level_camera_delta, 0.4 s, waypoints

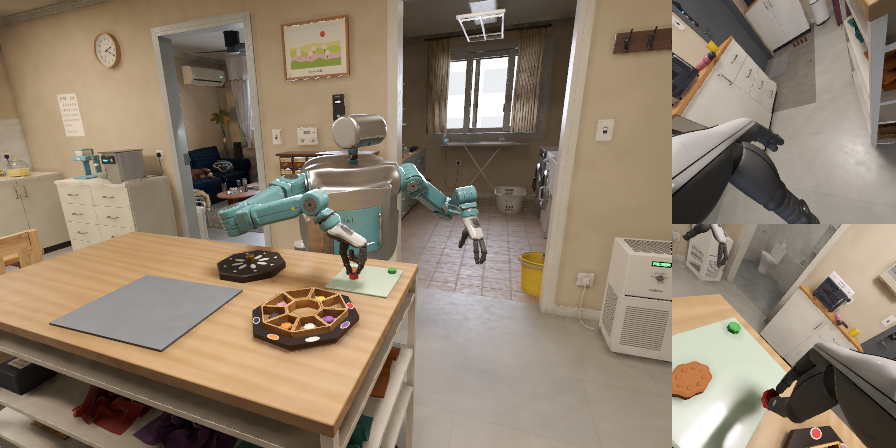R 34 419 970, 0 100 -1, 94 0 -33, 2, tips 15 35 124, 16 59 125, 7 44 63. L 490 521 1322, -6 98 18, -28 -19 94, 96, tips 15 12 123, 21 -106 124, 4 -106 125. Base. Camera 1337, -1 28 96, 100 4 0

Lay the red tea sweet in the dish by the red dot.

R457489409501498500498t501509497i502491497m500500500 L500500500 B500500500
